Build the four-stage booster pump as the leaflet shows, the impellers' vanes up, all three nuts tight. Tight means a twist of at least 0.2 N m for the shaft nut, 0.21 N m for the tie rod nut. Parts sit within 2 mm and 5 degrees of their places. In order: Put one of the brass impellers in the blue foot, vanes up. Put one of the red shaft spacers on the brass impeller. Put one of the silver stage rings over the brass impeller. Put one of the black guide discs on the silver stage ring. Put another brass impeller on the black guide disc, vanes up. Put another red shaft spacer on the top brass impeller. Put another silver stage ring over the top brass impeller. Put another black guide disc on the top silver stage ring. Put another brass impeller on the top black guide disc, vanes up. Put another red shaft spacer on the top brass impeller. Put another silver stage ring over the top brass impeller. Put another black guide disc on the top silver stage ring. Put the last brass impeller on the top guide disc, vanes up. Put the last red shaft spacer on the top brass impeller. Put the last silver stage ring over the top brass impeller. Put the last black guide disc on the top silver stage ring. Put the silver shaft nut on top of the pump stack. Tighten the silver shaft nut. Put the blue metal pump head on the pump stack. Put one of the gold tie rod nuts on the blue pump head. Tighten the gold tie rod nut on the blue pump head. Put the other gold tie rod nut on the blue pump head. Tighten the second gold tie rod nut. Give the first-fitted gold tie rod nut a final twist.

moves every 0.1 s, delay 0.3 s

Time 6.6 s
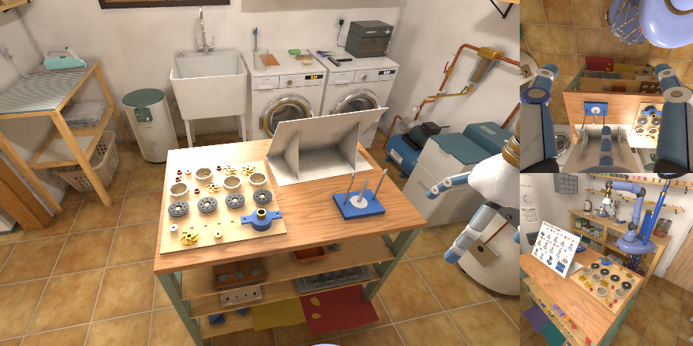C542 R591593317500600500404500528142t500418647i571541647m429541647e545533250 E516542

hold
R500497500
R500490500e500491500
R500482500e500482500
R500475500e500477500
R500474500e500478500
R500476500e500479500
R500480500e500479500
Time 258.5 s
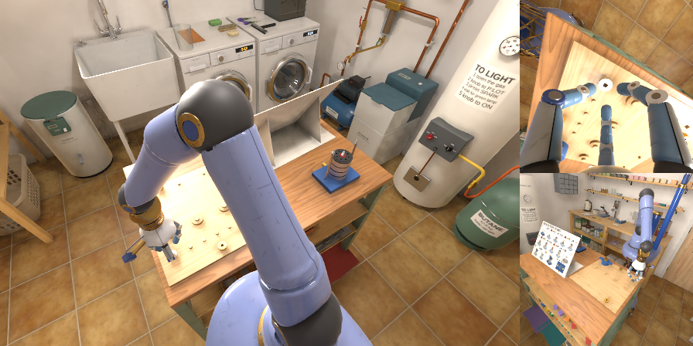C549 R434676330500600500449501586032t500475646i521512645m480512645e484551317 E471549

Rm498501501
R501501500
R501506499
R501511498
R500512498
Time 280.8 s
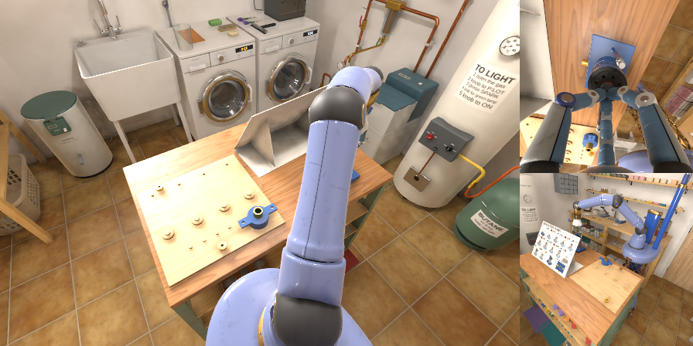C549 R573650410500600500544500410000t500491644i507504643m493504642e534566342 E471549

R500499500500442499500
R500500500500443500500
R500500500500443500500e515498494
R501500500501443500500
R501499500501443500500
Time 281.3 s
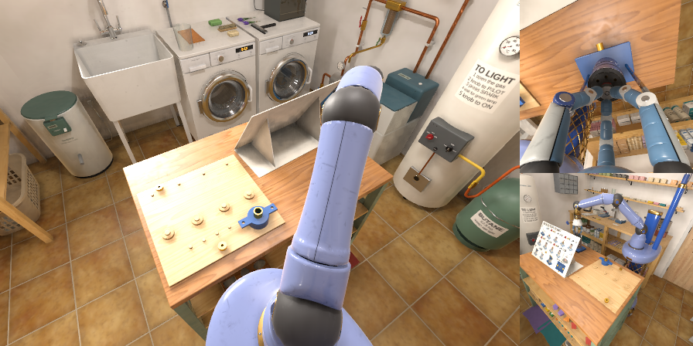C549 R573651410500600500600500493013t500485647i513507647m487507646e539565339 E471549

R500500500500442500500
R500500500500442500500
R500500500500443500500
R500500499500443500500
R500500499500443500500
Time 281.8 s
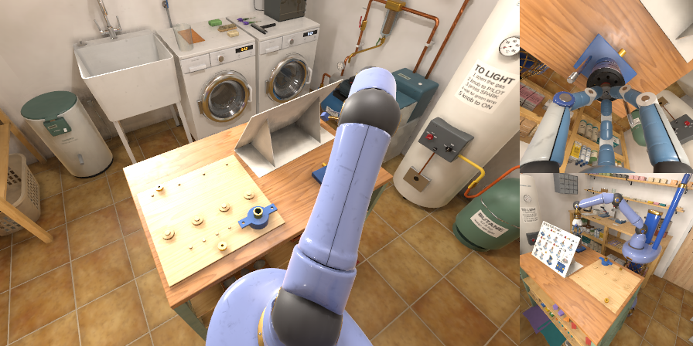C549 R573651410500600500556500583014t500485647i513507647m487507646e545565336 E471549

R501500500501443500500
R500500500501443500500
R500500500500443499500
R500500500500443499500
R500500500500442500500
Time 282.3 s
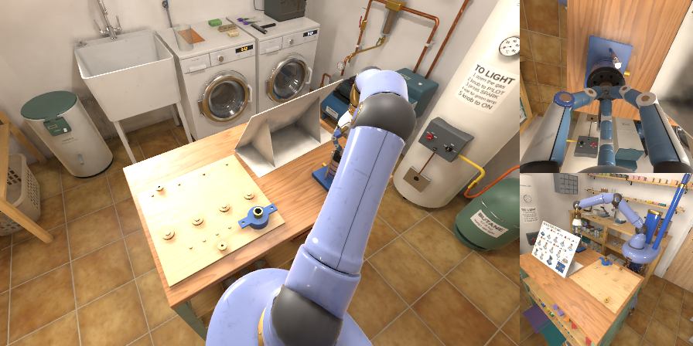C549 R573651410500600501457499590014t500485647i513507647m487507646e551565334 E471549

R500500499500442500500e514505495
R501500499501443500500
R501500500501443500500
R500500500500443499500
R500500500500443499500
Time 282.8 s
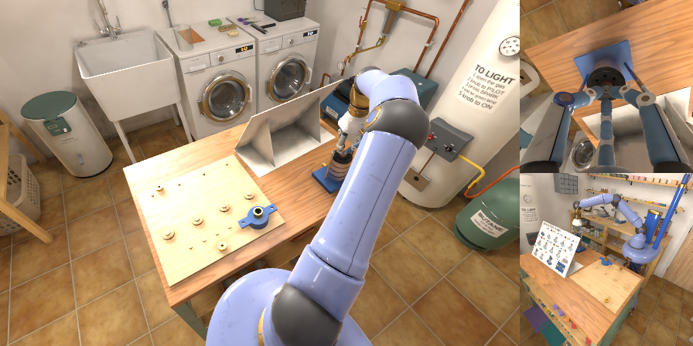C549 R573651410500600500400500508014t500485647i513507647m487507646e557567332 E471549

R500500500500447500500
R500500500501466500500
R500500500501486500500
hold
hold
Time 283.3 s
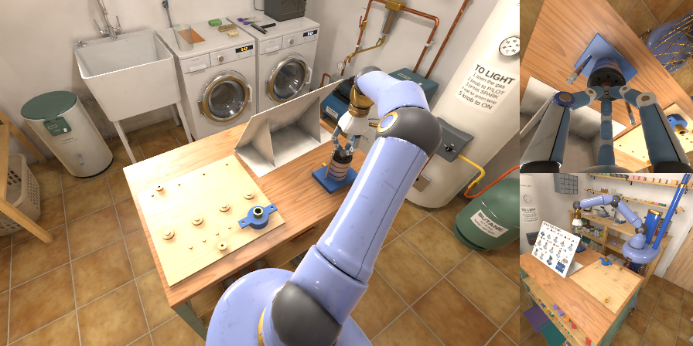C549 R573651410500600500432500426014t500485647i513507647m487507646e561570331 E471549

hold
R500499499
R500502499
R500509500
R500511500499513500500
R500508501499535500500
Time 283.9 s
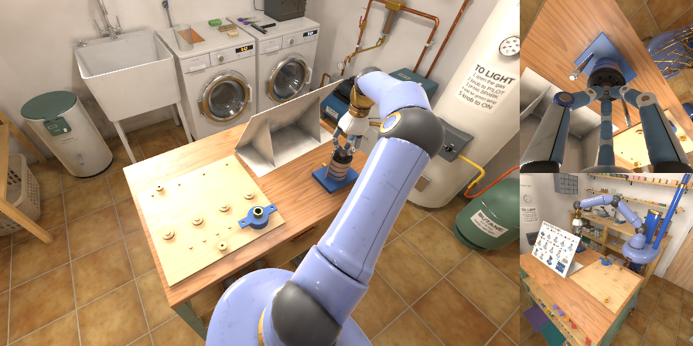C549 R573651410500600501434501425014t500485647i513507647m487507646e561569331 E471549

R500508501499551500500
R500507501500557500500
R500507501500558501500
R500507501500559501500i500502502m500499501e493499504
R500507501499559501500
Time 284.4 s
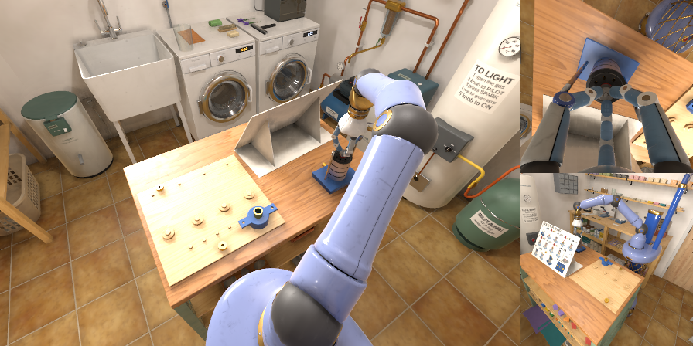C549 R573652410500600501403500477014t500485647i513507646m487508646e558568333 E471549

R500508501499558500500i500502502
R500508501499558500500
R501508501499558501500i500503502
R501508500499558501500
R501508500499558500500
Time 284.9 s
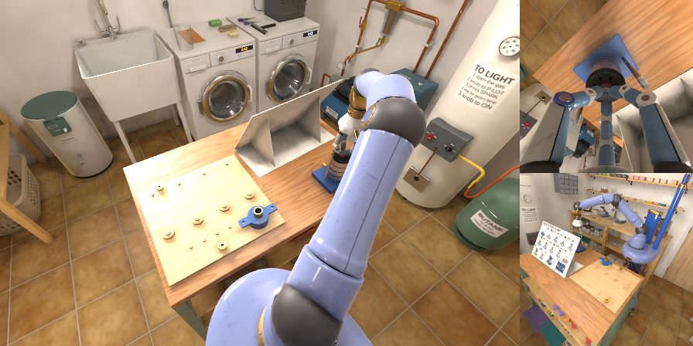C549 R573652410500600501424500565014t500485647i513506646m487508646e554566334 E471549

R500508500499558500500m500499501
R500508500499559501500i501504502
R500508500499559501500
R500508500499558501500
R499508500498558501500
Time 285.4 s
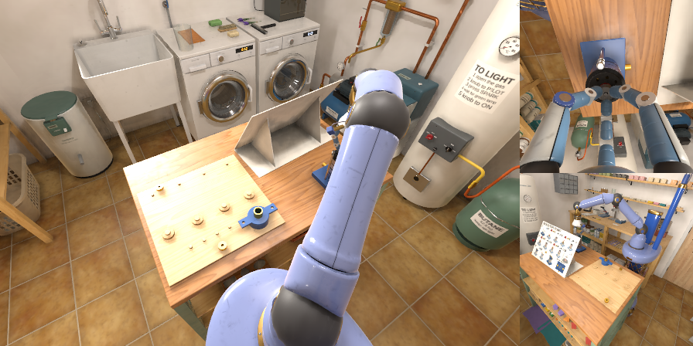C549 R573652410500600501529499596014t500485647i513506646m487508647e546565337 E471549

R499508500498558501500i501505502e492503506
R499509500499558501500m499499501e492503505
R499509500499558501500e490503505
R498509500499558501500e489504507
R498509501499558501500
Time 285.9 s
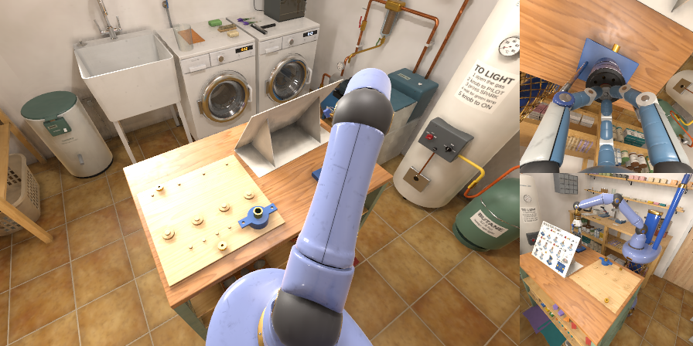C549 R573652410500600501597500524014t500485647i513507646m487508647e541565339 E471549

R498509500499559501500i501505502
R498509501499558501500
R498509501499558501500
R498509501499558501500
R498506501499546501500m499498501
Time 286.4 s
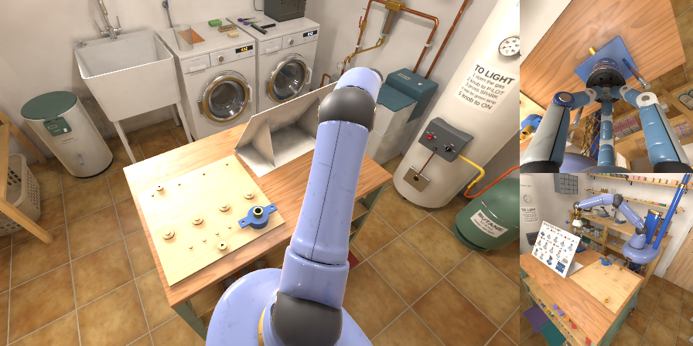C549 R573652410501600501569500428014t500485647i513508647m487508647e535566342 E471549

R498500501500524501500
R498497500500495501500m499498500
R499498500500466500500i500502501
R500499500500449500500m500500499
R501499500501444500500i499497499m500501500
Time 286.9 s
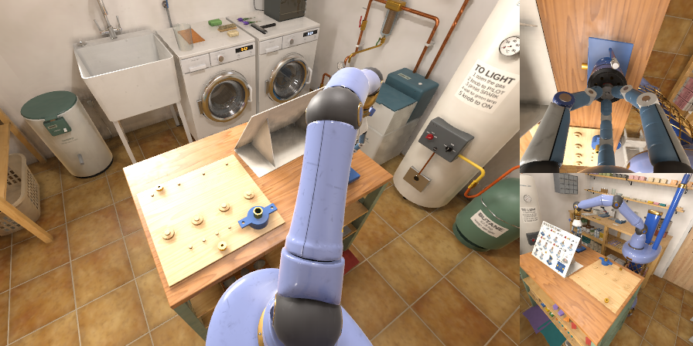C549 R573651409500600500520500402016t500485647i514511648m486507648e532567342 E471549

R501499500501443500500i499496498m500501500
R500500500500442500500
R500500500500442500500
R500500500500443500500e514498493
R500500499501443500500
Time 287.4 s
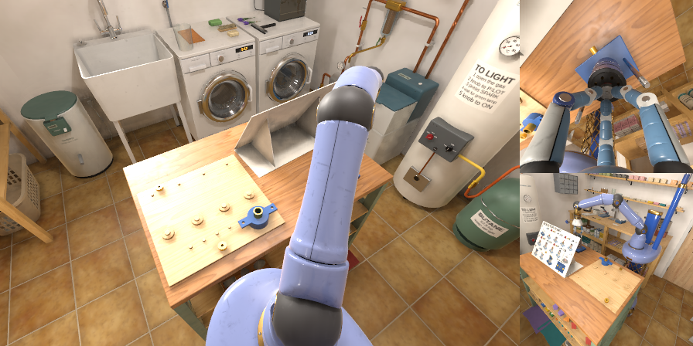C549 R573651410500600500593500463014t500485647i513508647m487507647e537565340 E471549

R500500500501443500500
R500500500500443500500
R500499500500443499500
R501500500501443500500
R501500500501442500500
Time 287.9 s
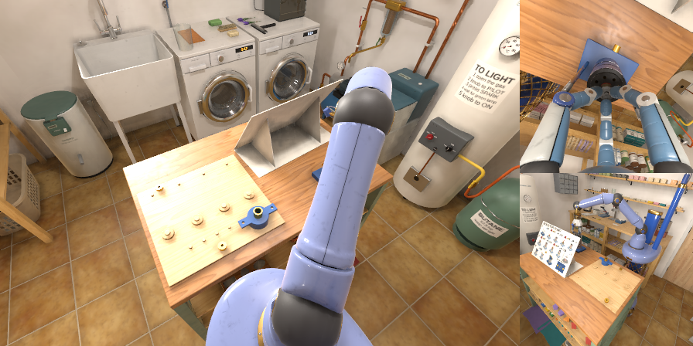C549 R573651410500600500579500561014t500485647i513508646m487507647e543565337 E471549

R500500500500442500500
R500500500500443499500
R500500499500443499500
R500500499500443500500
R500500500500443500500
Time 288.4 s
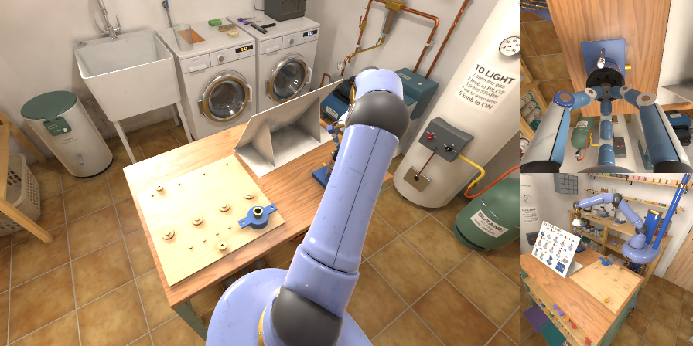C549 R573651410500600500487500599014t500485647i513508646m487507647e548565335 E471549

R501500500500443500500
R500500500500443500500e514505495
R500500500501442500500
R501500500501443500500
R500500499500443499500
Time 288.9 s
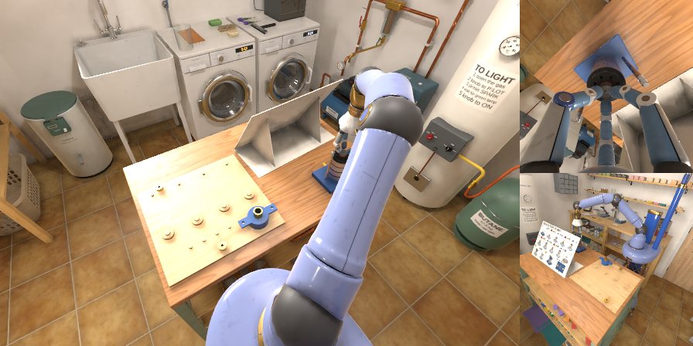C549 R573651410500600500408500539014t500485647i513508646m487507647e554567333 E471549

R500500499500443499500
R500500500501443500500
R500500500501455500500
R500500500500477500500
hold
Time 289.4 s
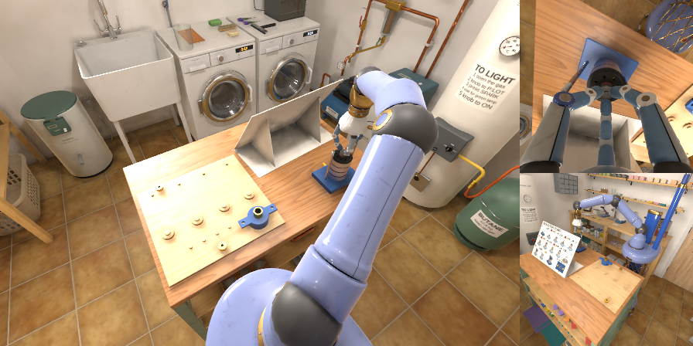C549 R573651410500600500420500440014t500485647i513507646m487507647e560569331 E471549

hold
hold
R500505500
R500511500500504500500
R500509500500523500500
R500508500500544500500
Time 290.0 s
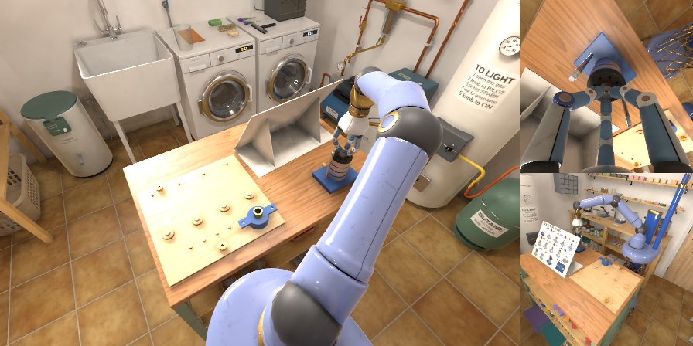C549 R573651410500600500434500425014t500485647i513508646m487507647e561570331 E471549

R500508501499555500500
R500508501499558500500
R501508501499559501500i500502502m500501501
R501508500499559501500e493499504
R501508500499558500500i499503502e493499504
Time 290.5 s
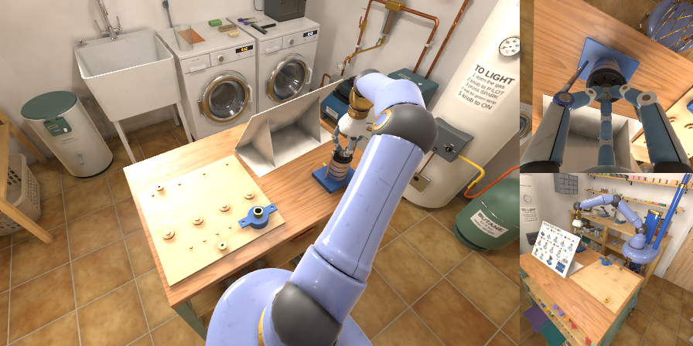C549 R573652410500600501403500477014t500485647i513506646m487507646e557568333 E471549

R500508500499558500500
R500508501499558500500t500501500
R501508501499559501500i500504502
R500508500499559501500
R500508500499558500500i499505502
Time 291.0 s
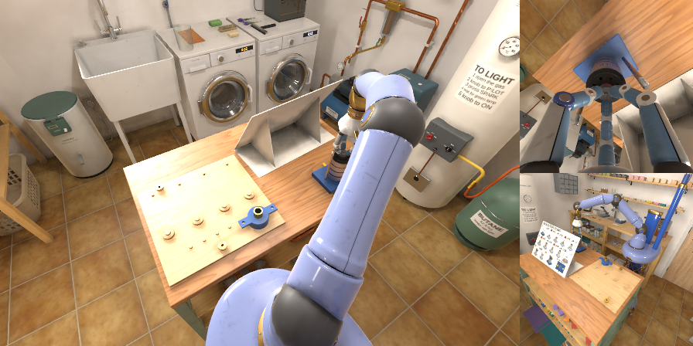C549 R573652410500600501431499573014t500485647i513506646m487508646e552566335 E471549

R500508500499558500500
R500508500499558500500i500505502
R500508500499558501500m500499501
R499508500499559501500i500501500
R499508501499559501500m499498502
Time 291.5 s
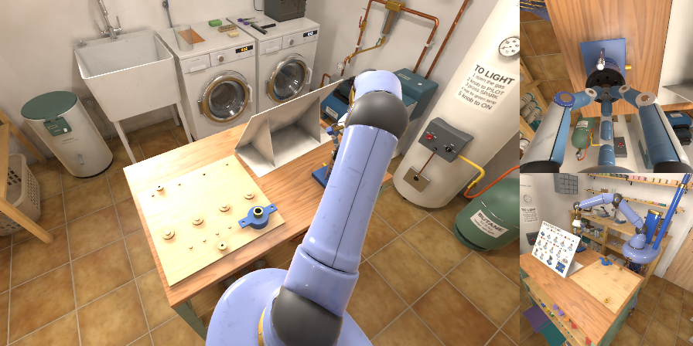C549 R573652410500600501528499596014t500485647i513509648m487509646e545565337 E471549

R498508501499558501500i499499499
R498508501500558501500i499498499m498497502
R498508501500558501500i499497499
R498508501500558501500
R498508501499558501500i499497499m497497502e492505505
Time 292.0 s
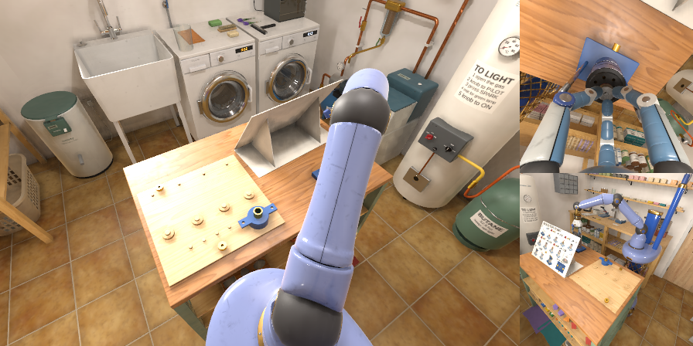C549 R573652410500600500597499524015t500485647i513511648m488509646e539565340 E471549

R498509502499558501500m497496502
R498509502500558501500
R498509502500559501500t500500499i499497498
R498508502500555501500m496496501
R499502502500535500500m495496502
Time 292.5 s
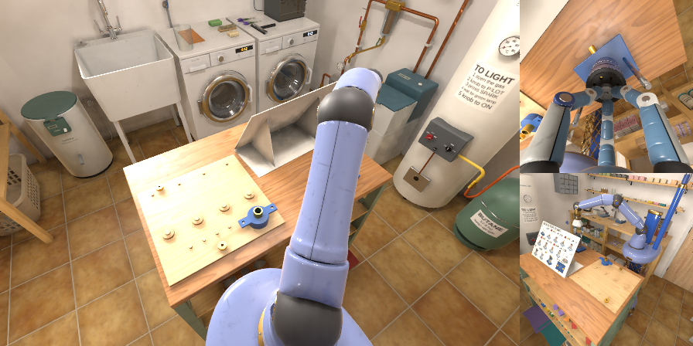C549 R573652410500600500570500428014t500485647i513509647m489509646e534566342 E471549

R499497502500510500500m494495502
R499497502500480500500
R499498501501456499500t500500501m499500500
R500499500501445499500i497498500m503503499
R500499500500443500500i499500501
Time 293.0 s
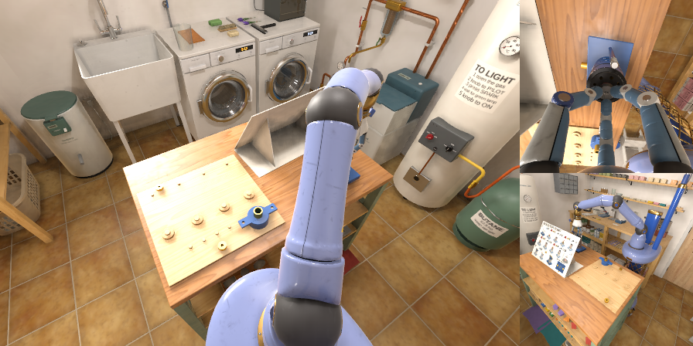C549 R573651409500600500519500402016t500485646i514508646m484505648e532567342 E471549

R501499500500443500500i500501501m502502499
R501500500501443500500
R500500499501443500500
R500500499500442499500
R500500500500442499500
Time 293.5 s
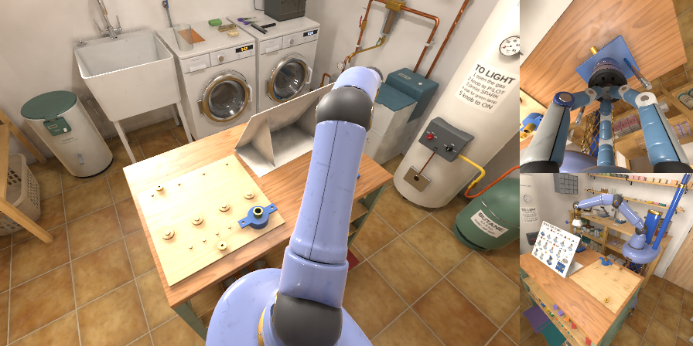C549 R573651410500600500593500462013t500485647i512507647m487507647e537565340 E471549

R501500500500443500500
R501499500500443500500e515500494
R500500500500443500500
R500500500501443500500
R500500500501443500500
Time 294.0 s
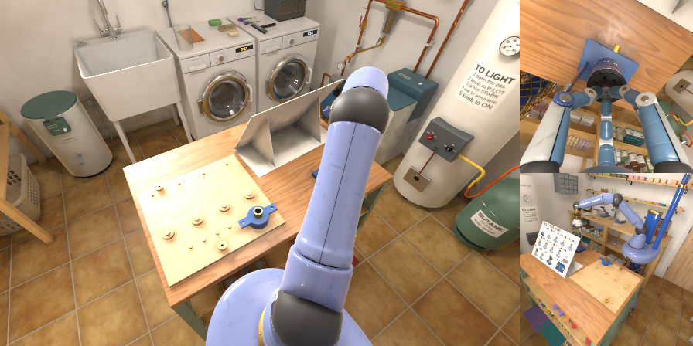C549 R573651409500600500579500561014t500485647i512507647m487507647e543565337 E471549

R500499500500442500500
R500500500500443500500
R501500500500443500500
R501500499500443499500
R500500499500443499500
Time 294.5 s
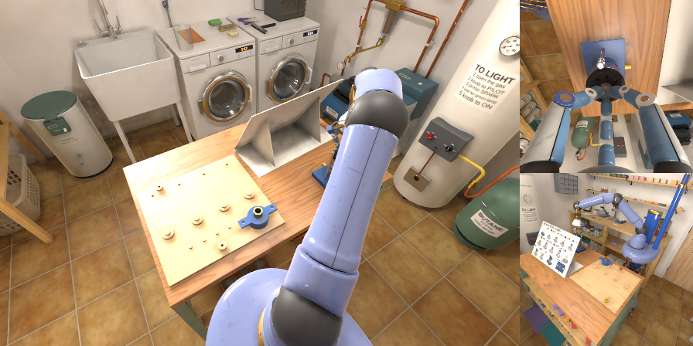C549 R573651410500600500486500599014t500485647i512507647m487507647e549565335 E471549

R499500500500443500500
R500500500500442500500
R500500500501442500500
R500500500501443500500
R500500500500443500500e514506496
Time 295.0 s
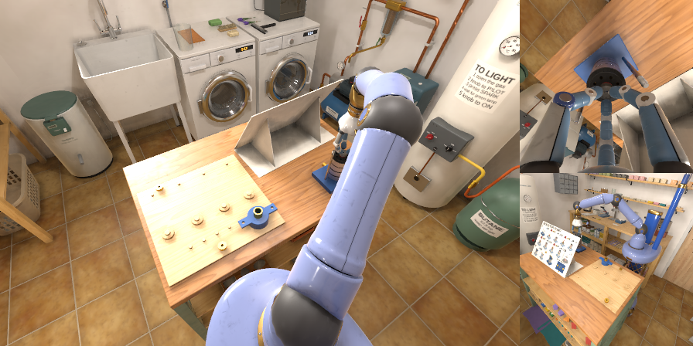C549 R573651410500600500408500539014t500485647i512507647m487507647e554566333 E471549

R500500500500443500500
R501500499500446500500
R500500499501466500500
R500500500501487500500
hold
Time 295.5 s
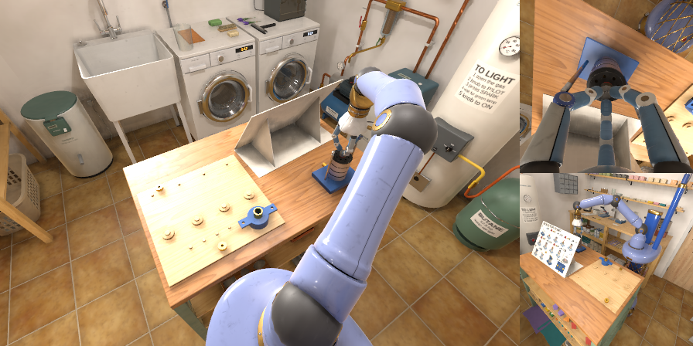C549 R573651410500600500420500440014t500485647i512507647m487507647e560569332 E471549

hold
R500506500
R500511500500504500500
R500509500500523500500
R500508500499544500500
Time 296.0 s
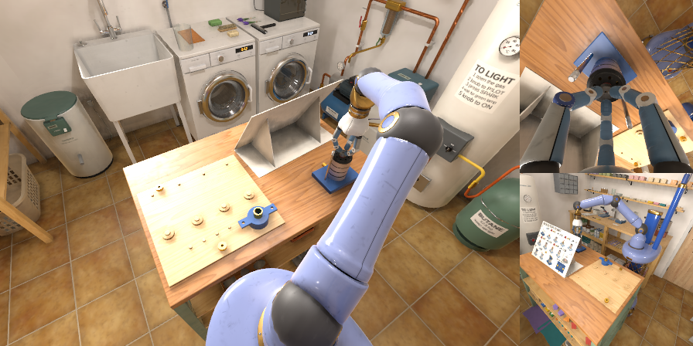C549 R573652410500600501434500425014t500485647i512507647m487507647e561570331 E471549

R500508501499556500500i500502501
R500508501499558500500i500502501
R500508500499559501500i500503501
R500508500499559501500m499498501
R500508500499558501500i498504501
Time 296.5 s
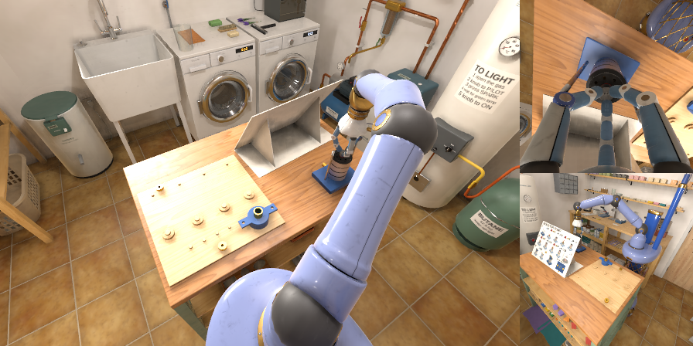C549 R573653410500600501403501478014t500485647i514506646m488509646e557568333 E471549

R500507501499558500500i498505501m498496501
R500507501499559500500
R500507501499559501500i497506501m498494501e492501505
R499507500499558501500i496504500m497494501e493501504
R498507500499558501500t500502499m499495500
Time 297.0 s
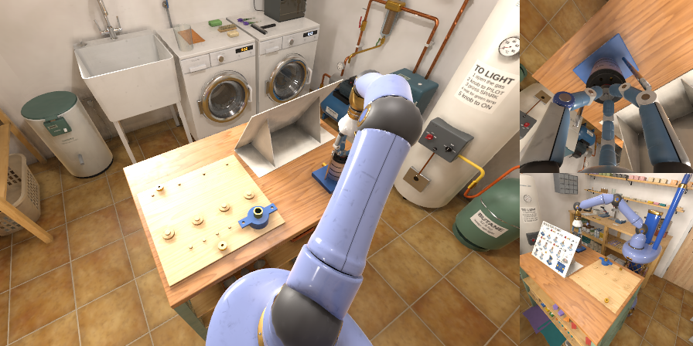C549 R573653410500600501431500573016t500484647i515505647m488511647e550566335 E471549

R499506501499559501500i494503499
R499504500500559501500t500505498i495499498m503494498
R499501501500558500500t500506498i495497498m505496498
R500501500499558500500t500507498i495496498m506496497
R499501500500558500500t500507497i495496497m507495496
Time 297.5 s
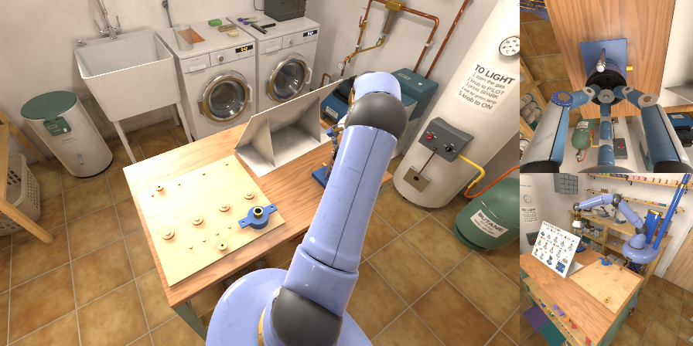C549 R573654409500600500529500596023t500481648i515512648m482507649e545566337 E471549

R499500500500558500500t500508497i495495497m508494496
R498501502500558500500m508496496
R499501502500558500500t500508496i491495496m508496496
R500501500500557500500t500508496i490497496
R500501500500557500500i489499496m509490495
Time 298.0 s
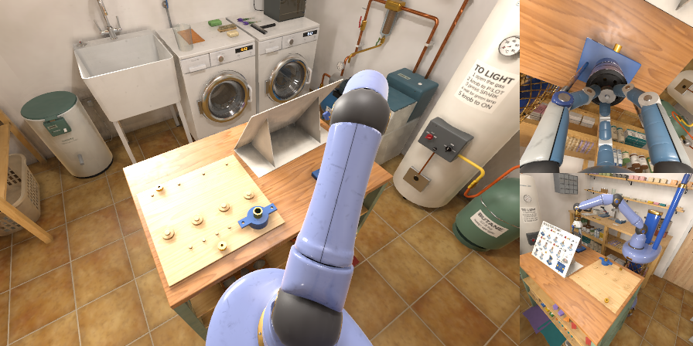C549 R573654409500600500597500523021t500482648i517509648m483509648e539566340 E471549

R499501501500558500500t500509497i487499496m508489495
R500500500499558500500m509488495
R500501499499558501500t500507497i486500495m509487494
R500501499500554501500i486501495m510486494
R500500499500535500500i484505495m510485493
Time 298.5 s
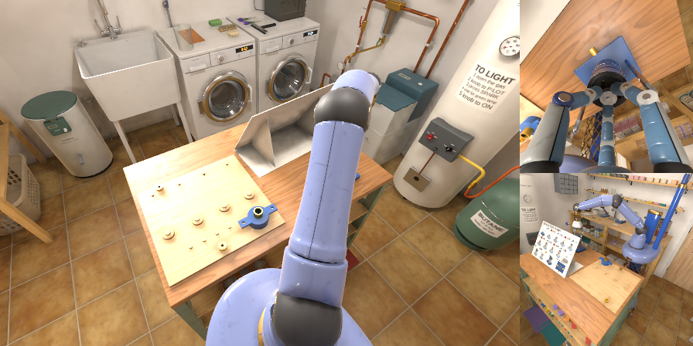C549 R573655410500600501569500428020t500485647i518504648m485514648e533567343 E471549

Ri482507495m511487493
Ri481508495
Ri481509495m512487492
R500499499500500500500i480510494
Ri480510494m514488491
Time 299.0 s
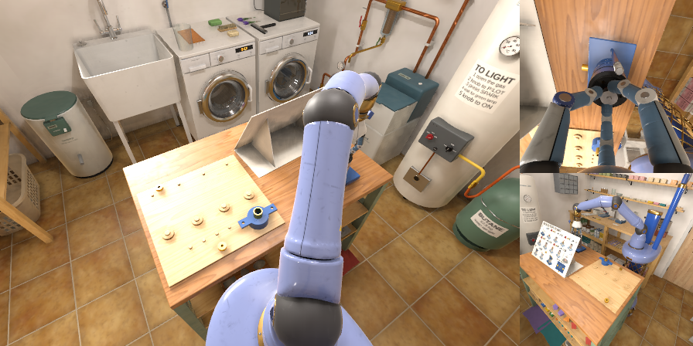C549 R573655410500600501515501401019t500485647i519500647m484509648e531569344 E471549

Ri479510494m515488491
Ri479510493m516489490
Rt500505497i479511493
R499500498t500499498i484515493m511493491
R498500497t500494498i489515493m508495491
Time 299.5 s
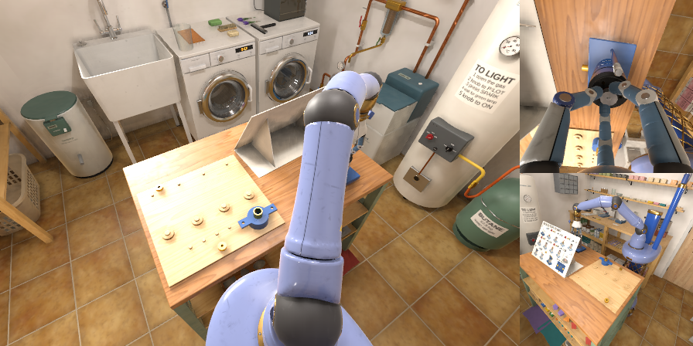C549 R573655410499600501515501401018t500485646i518503647m482507648e531569344 E471549

Rt500492499i489516494m508497492
R497500498500500499500t500493499i493510494m507498492
Rt500495501i498505498m506499493
Rt500497502i508497504m505500494
Ri512493506m505501494
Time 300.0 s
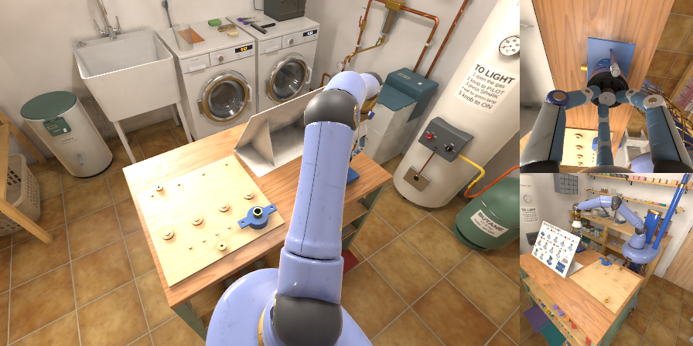C549 R573655410498600500514500401026t500479645i508521642m482505646e531569344 E471549

Ri511493505m504502495
R497499498501487497500i508494502m504503495
R497499498502469497500i504496501m504504496
R498500498502457498500m503505497
R500499500502455498500i501499500m501505500
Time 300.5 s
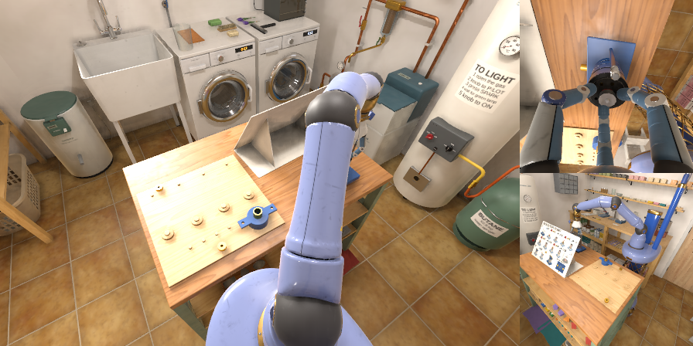C549 R573655410498600499515500401031t500475646i518516646m480506645e532570344 E471549

R501499501501468499500m496503504
R500499500501485499500m495502505
R500500500m495500504
R500500500500500500500
hold
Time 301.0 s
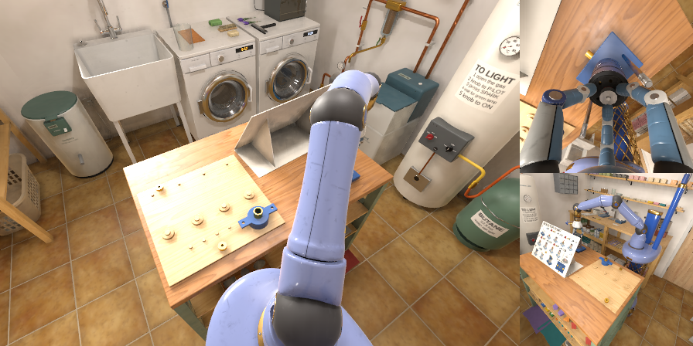C549 R573655410500600500571500429032t500475646i521513646m482513644e534567342 E471549

Rt500501500
R500501499t500505500i496498500m504498500
R501502499
R502501499t500505500i496497500m504498500
Rt500505500i496497500m504498500
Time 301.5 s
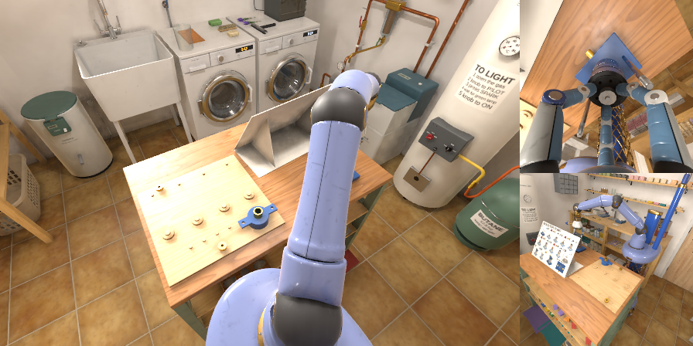C549 R573655410500600500572500430034t500475646i521513646m478512646e534567342 E471549

R500500500t500499500i496497500m504498500
Rt500499500i498499500m504498500
Rt500507497i493496497m506496497
Rt500516493i483490490m516491490
R500500500500503500500t500521490i477487485m523487485
R500500500500508500500t500516492i480489488m519489488
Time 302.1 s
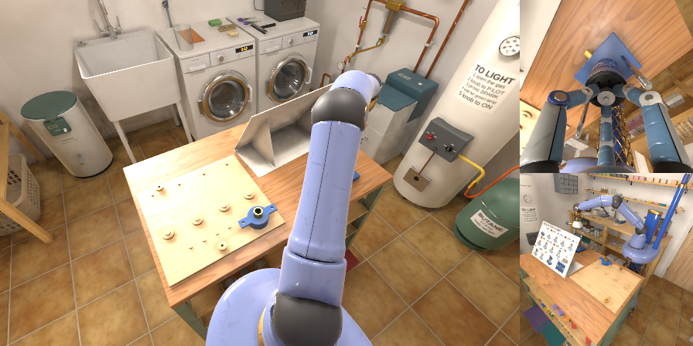C549 R573655409500600500571500430023t500480647i517509647m484509647e534567342 E471549

R500499500500507500500
Rt500515493
R500499499500501500500m518488489
hold
Rt500516492i479491488m519488488
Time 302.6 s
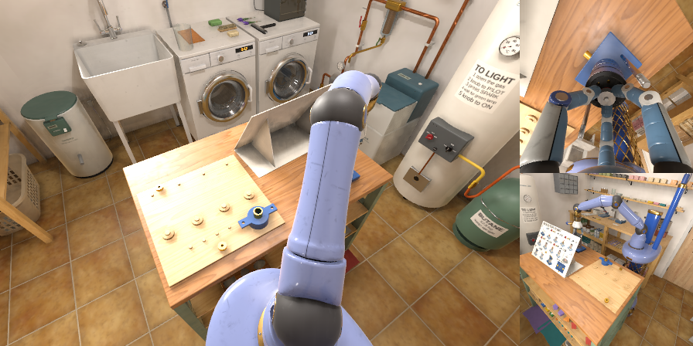C549 R573655409500600500566500425020t500482646i516508646m485510646e533568343 E471549

R500499500500503500500
R500499500500508500500t500517492i477490487m520487487
R500499500500512500500t500518491i476490486m521486486
R500499500500512500500i475490485m521485485
R500499499500512500500t500519490i474491484m522484484
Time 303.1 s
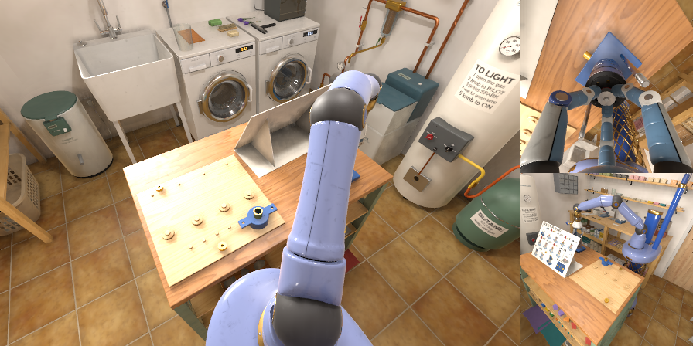C549 R573655409500600500562500421020t500482646i516508646m485510646e533568343 E471549

R500499499500512500500t500520489i471490482m524481482
R500499499500513500500i470491482
R500499500500513500500i470493482m523480482
R500499500500513500500m522479482
R499499499500512500500t500520489i469495482m522478482
